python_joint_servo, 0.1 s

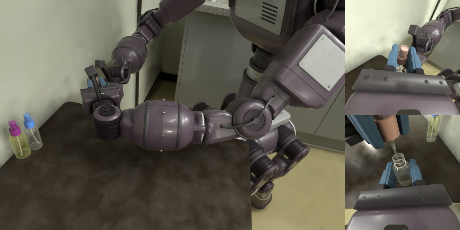R joints 42 40 -46 90 -113 0 -21, 697 -90 796, 69 70 -15, 71 -70 -1, 33. L joints 61 13 -28 56 122 -69 89, 698 -86 881, -18 -98 1, -98 18 1, 22. Torso joints 179. Camera 891 547 1294, -48 -62 -62, -84 54 11
right.servo_j([0.733, 0.705, -0.796, 1.574, -1.967, -0.006, -0.366])
right.gripper.move(0.033)
left.servo_j([1.066, 0.233, -0.490, 0.971, 2.128, -1.203, 1.557])
left.gripper.move(0.022)
torso.move(0.179)

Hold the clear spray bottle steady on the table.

right.servo_j([0.732, 0.704, -0.795, 1.574, -1.968, -0.004, -0.366])
right.gripper.move(0.025)
left.servo_j([1.065, 0.224, -0.488, 0.945, 2.127, -1.212, 1.534])
left.gripper.move(0.012)
